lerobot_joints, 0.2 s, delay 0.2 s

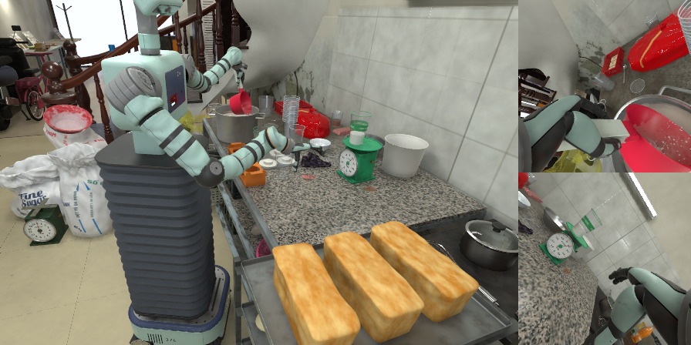R joints 41 12 -47 84 9 -62 60, 563 34 226, 45 6 -89, 82 37 44, 81, tips 13 -23 96, 18 101 97, 3 101 98. L joints 1 62 58 68 50 -106 46, 184 833 354, -12 1 -99, -27 -96 2, 27, tips 13 -19 105, 17 -57 106, 4 -58 106. Torso joints 372. Base. Camera 431 -1016 731, -5 88 -47, 100 7 3
{"right_j1.pos": 41.3, "right_j2.pos": 12.2, "right_j3.pos": -47.0, "right_j4.pos": 84.1, "right_j5.pos": 9.0, "right_j6.pos": -61.6, "right_j7.pos": 60.5, "right_grip.pos": 100, "right_thumb_x.pos": 12.7, "right_thumb_y.pos": -22.6, "right_thumb_z.pos": 96.3, "right_index_x.pos": 17.7, "right_index_y.pos": 100.8, "right_index_z.pos": 96.9, "right_middle_x.pos": 3.1, "right_middle_y.pos": 101.4, "right_middle_z.pos": 98.0, "left_j1.pos": 0.6, "left_j2.pos": 61.6, "left_j3.pos": 58.5, "left_j4.pos": 67.9, "left_j5.pos": 50.1, "left_j6.pos": -106.2, "left_j7.pos": 46.3, "left_grip.pos": 33, "left_thumb_x.pos": 12.6, "left_thumb_y.pos": -18.6, "left_thumb_z.pos": 104.5, "left_index_x.pos": 17.4, "left_index_y.pos": -57.4, "left_index_z.pos": 105.5, "left_middle_x.pos": 3.7, "left_middle_y.pos": -58.0, "left_middle_z.pos": 105.5, "t1.pos": 371.5, "forward.pos": 0.0, "left.pos": 0.0, "turn_left.pos": 0.0}

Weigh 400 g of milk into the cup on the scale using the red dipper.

{"right_j1.pos": 41.3, "right_j2.pos": 12.2, "right_j3.pos": -47.0, "right_j4.pos": 84.2, "right_j5.pos": 9.0, "right_j6.pos": -61.7, "right_j7.pos": 60.5, "right_grip.pos": 100, "right_thumb_x.pos": 13.4, "right_thumb_y.pos": -22.9, "right_thumb_z.pos": 96.9, "right_index_x.pos": 17.8, "right_index_y.pos": 101.2, "right_index_z.pos": 96.4, "right_middle_x.pos": 3.1, "right_middle_y.pos": 101.4, "right_middle_z.pos": 97.9, "left_j1.pos": -1.4, "left_j2.pos": 56.9, "left_j3.pos": 54.3, "left_j4.pos": 66.5, "left_j5.pos": 44.5, "left_j6.pos": -96.0, "left_j7.pos": 44.9, "left_grip.pos": 14, "left_thumb_x.pos": 15.0, "left_thumb_y.pos": -37.7, "left_thumb_z.pos": 99.5, "left_index_x.pos": 16.8, "left_index_y.pos": -43.4, "left_index_z.pos": 101.5, "left_middle_x.pos": 4.1, "left_middle_y.pos": -52.0, "left_middle_z.pos": 103.6, "t1.pos": 371.5, "forward.pos": 0.0, "left.pos": 0.1, "turn_left.pos": 0.0}
